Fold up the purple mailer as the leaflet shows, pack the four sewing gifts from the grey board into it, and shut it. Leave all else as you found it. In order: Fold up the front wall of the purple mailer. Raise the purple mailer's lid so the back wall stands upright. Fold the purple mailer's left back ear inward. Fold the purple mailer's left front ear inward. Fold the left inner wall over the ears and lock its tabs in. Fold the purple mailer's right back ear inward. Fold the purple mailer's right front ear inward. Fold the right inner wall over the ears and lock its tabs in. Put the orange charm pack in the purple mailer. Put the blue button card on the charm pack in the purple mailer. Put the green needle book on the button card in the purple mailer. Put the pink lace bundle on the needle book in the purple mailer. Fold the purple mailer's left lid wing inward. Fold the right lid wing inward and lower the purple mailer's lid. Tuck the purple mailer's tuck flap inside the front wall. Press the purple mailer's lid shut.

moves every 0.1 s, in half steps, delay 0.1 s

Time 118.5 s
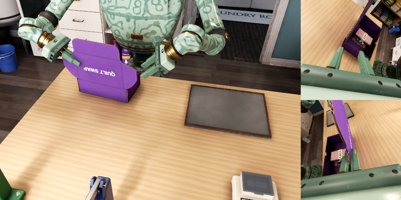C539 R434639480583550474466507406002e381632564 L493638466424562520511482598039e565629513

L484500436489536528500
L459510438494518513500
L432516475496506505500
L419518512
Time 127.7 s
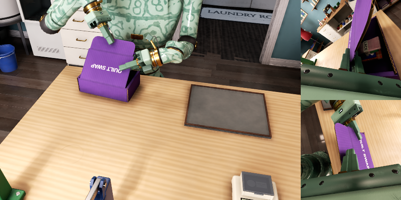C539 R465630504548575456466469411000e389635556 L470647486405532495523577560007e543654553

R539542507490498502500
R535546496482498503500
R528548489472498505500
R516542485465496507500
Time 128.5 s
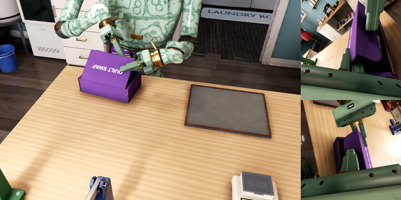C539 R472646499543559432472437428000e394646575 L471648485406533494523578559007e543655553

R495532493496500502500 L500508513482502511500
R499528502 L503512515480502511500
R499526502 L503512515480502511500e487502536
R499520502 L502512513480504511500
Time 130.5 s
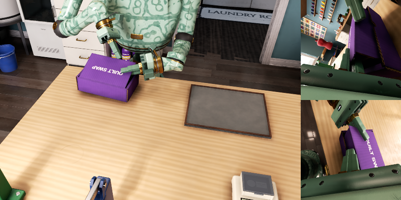C539 R467646506542575449469460414000e394644569 L471652489402514485510595529007e541656566

R484478491528506498500e494474445
R479486479524504497500e487472454
R468502451514502499500e489480472
R461514432e496490489
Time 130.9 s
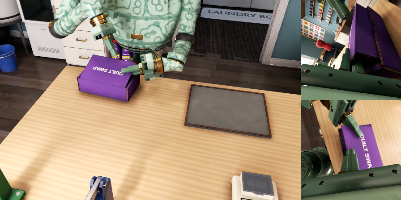C539 R462643500542582462466476409000e393639559 L471653489402515486511595528007e541656566

R476524458e502504507
R495530493e506516521 L503502500503500500510
R503520505 L503502500503500500509
hold
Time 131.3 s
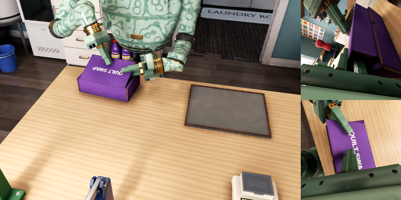C539 R459648495542582462466476409000e393640561 L471653489402516487511595529017e542656566

L501502498500500500497
L501502498500500500492
R500500500
L500502500500498500507
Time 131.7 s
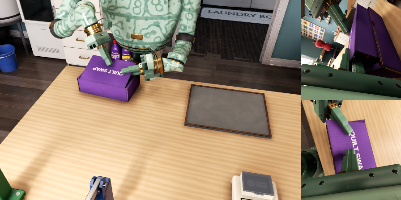C539 R459649495542582462466475409000e393640561 L471653489402515487511595529008e542656566

hold
L504500501
L524496502
L547492506
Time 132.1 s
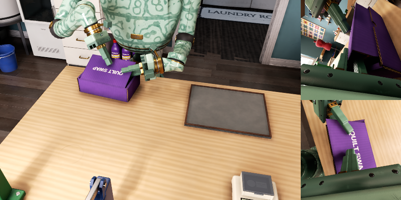C539 R459648495542582462466476409000e393640561 L473653489402516486511595529015e543656566

L559492508
L559490508e540500508
L554490507e538498509
R500502500 L553488506e540496506
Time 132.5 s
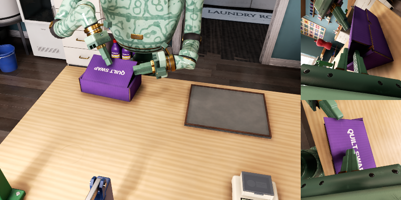C539 R459649495542582462466476409000e393640561 L486651491402516486511595529015e552656568

R502512504 L549470498e542496491
R503522508 L544452488
R503528508 L540444484
R502528507 L537446484
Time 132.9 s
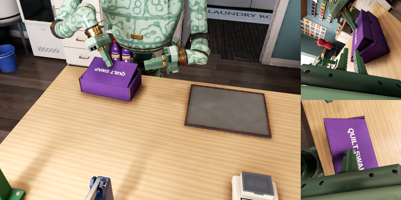C539 R460653496542582462465475409000e394642565 L496642489402516486511595529015e562655565

R502524504 L523468491
R502520504
R500518503 L500498500
R500516503
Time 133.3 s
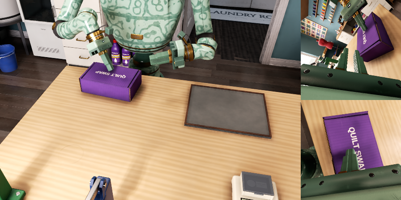C539 R460657497542582462466475409000e395644568 L499638488402516486511595529015e566654562

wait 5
L500500500
hold
hold
R502490501 L502500501500500500535
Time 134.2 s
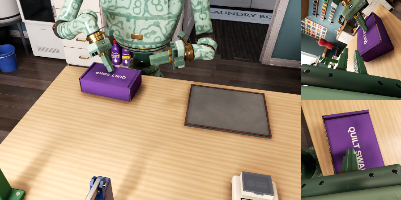C539 R460658497542582461465475410000e395644568 L499638488402515486511595529015e566654562

R496472505503500500516e496492486
R468454512e471480494
R441446523500500500527e442468509
R424446530e428458520
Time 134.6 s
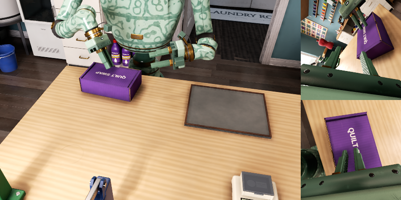C539 R455651499542582462465476409030e388640568 L500638488402515486511595529050e566654562

R420446531500498500517e424452527
R423444531e426446531
R428448528502500501500e434446533
R455468519
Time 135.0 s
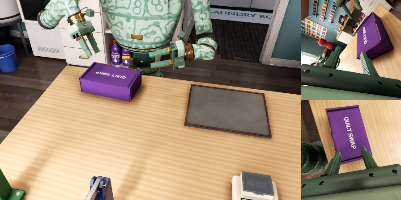C539 R438639505543582462466475409050e372629574 L499638488402515486511595529050e566654562

hold
L500500500
hold
hold
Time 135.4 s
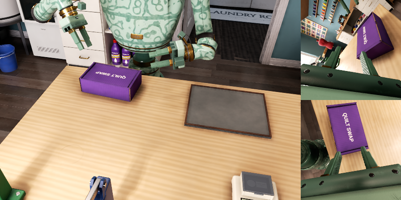C539 R435636507542582462466476409050e371627575 L499638488402515486511595529050e566654562

R499498502
hold
hold
hold
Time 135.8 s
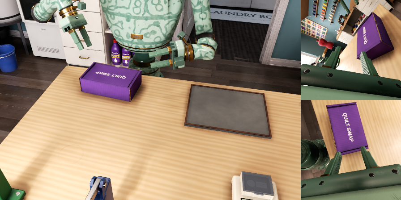C539 R434636507542582462466476409050e371627575 L499638488402515486511595529050e566654562

hold
hold
hold
hold
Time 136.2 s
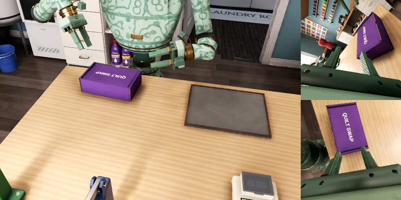C539 R434636507542582462466476409050e371627575 L499638488402515486511595529050e566654562

hold
hold
hold
hold
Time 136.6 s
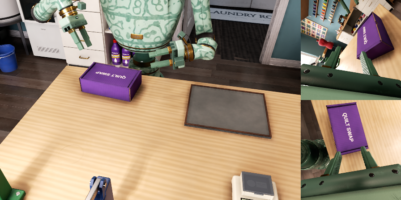C539 R434636507542582462466476409050e371627575 L499638488402515486511595529050e566654562

done
